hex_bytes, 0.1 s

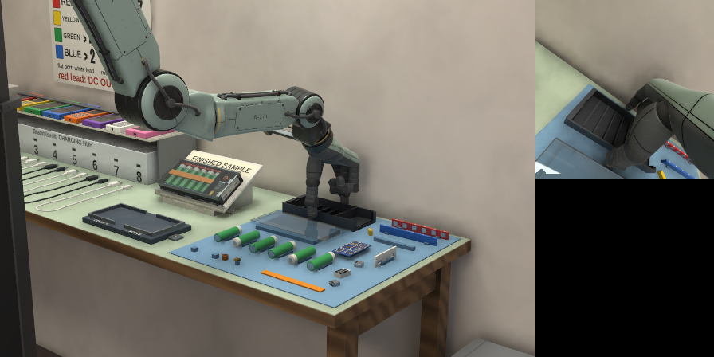R 129 566 1762, 0 100 0, 65 0 76, 63, tips 20 0 148, 20 112 150, 8 53 90, -13 49 80. Camera 596, 0 28 96, 100 0 0

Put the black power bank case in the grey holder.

7FF80880B800800800744800800800800800800800800800800800800
